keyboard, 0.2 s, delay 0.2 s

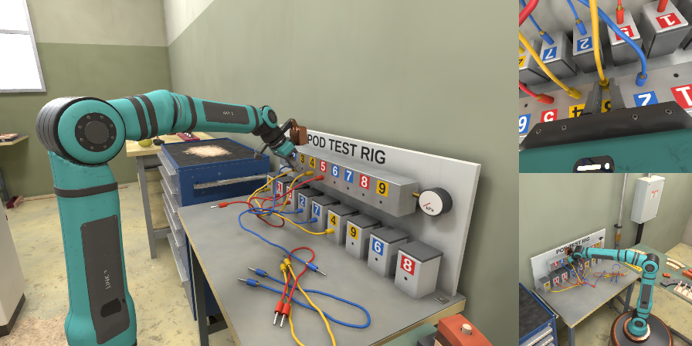R 128 282 1022, 55 80 24, -40 0 92, 14. Camera 479, -1 28 96, 100 2 0

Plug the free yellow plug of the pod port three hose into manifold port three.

> d1 r1 s1 x14
